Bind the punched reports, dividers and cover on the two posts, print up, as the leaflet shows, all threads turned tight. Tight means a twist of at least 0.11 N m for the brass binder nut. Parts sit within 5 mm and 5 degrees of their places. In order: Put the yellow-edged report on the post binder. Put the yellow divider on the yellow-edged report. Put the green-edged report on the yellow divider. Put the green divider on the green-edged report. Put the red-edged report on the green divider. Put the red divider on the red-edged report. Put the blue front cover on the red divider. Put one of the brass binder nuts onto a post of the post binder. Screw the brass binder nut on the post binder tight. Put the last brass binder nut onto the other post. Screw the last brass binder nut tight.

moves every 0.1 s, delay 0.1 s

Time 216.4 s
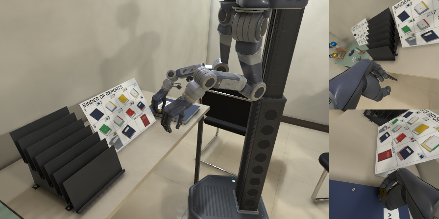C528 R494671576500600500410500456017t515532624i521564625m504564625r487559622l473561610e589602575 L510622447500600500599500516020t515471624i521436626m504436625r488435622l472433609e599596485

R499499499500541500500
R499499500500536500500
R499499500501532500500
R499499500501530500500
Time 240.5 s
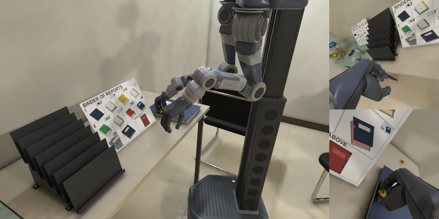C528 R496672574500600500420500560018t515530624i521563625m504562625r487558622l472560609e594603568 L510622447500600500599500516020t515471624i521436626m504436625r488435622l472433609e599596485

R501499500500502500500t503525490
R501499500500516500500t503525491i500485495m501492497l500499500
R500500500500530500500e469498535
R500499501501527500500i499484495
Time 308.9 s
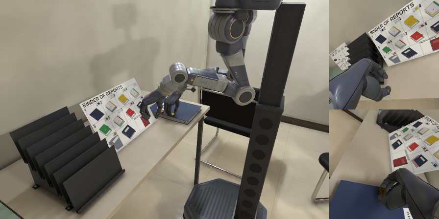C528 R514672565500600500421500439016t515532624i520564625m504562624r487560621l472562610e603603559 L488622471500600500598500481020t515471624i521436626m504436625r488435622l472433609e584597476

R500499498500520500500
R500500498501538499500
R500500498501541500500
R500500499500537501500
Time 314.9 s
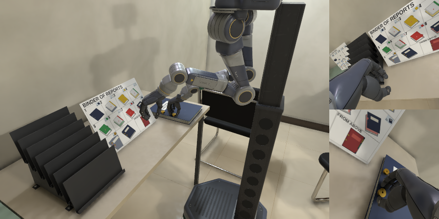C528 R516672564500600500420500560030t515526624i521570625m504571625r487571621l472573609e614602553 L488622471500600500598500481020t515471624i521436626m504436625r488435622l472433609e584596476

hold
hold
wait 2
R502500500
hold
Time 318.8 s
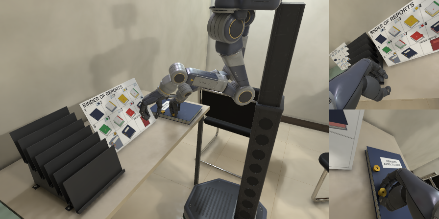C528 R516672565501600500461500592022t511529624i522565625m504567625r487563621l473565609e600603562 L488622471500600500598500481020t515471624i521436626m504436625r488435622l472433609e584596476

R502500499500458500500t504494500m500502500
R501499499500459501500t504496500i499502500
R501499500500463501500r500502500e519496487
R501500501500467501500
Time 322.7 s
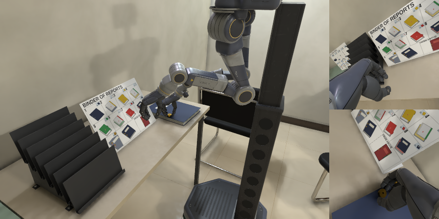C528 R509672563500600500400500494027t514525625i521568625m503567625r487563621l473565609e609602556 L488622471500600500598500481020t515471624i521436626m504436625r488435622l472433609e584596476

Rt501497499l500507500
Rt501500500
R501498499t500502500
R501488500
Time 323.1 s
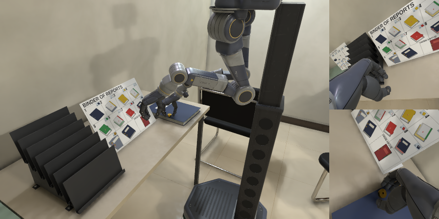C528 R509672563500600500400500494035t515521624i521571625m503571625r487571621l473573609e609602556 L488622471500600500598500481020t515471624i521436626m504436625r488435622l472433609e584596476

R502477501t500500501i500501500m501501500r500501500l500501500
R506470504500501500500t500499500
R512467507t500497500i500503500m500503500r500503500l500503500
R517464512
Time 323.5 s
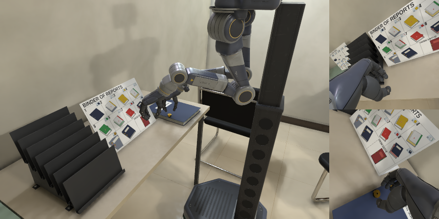C528 R510662564500600500400500494036t515521624i521572625m504572625r487572621l473574609e611602555 L488622471500600500598500481020t515471624i521436626m504436625r488435622l472433609e584596476

R520462516t500496500i500504500m500504500r500504500l500504500
R523460518m500503500r500503500l500503500
R525459520t500496500i500504500m500504500r500504500l500504500e510498495
R526459520t500496500i500504500m500503500r500504500l500504500
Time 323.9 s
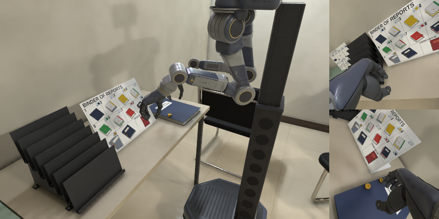C528 R519645572500600500400500495044t515517624i521576625m504576625r487577621l473579610e617601551 L488622471500600500598500481020t515471624i521436626m504436625r488435622l472433609e584596476

R524462518
R516476512m500501500
hold
hold
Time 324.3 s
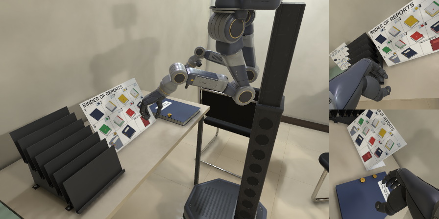C528 R527632578500600500400500494050t515514624i522579625m504579625r487580621l473582610e619601549 L488622471500600500598500481020t515471624i521436626m504436625r488435622l472433609e584596476

hold
hold
hold
hold
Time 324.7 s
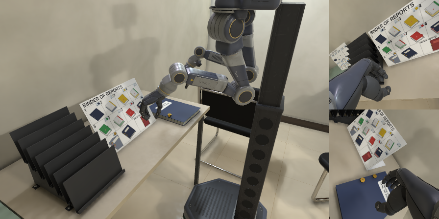C528 R527632578500600500400500494050t515514624i522580625m504579625r487580621l473582610e619601550 L488622471500600500598500481020t515471624i521436626m504436625r488435622l472433609e584596476

hold
hold
hold
hold
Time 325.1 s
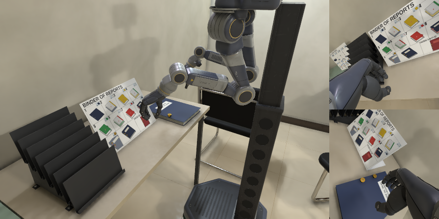C528 R527632578500600500400500494050t515514624i522580625m504579625r487580621l473582610e619601550 L488622471500600500598500481020t515471624i521436626m504436625r488435622l472433609e584596476

hold
hold
hold
hold
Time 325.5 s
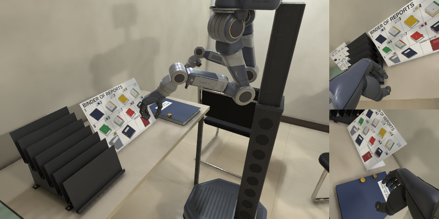C528 R527632578500600500400500494050t515514624i522580625m504579625r487580621l473582610e619601550 L488622471500600500598500481020t515471624i521436626m504436625r488435622l472433609e584596476

done
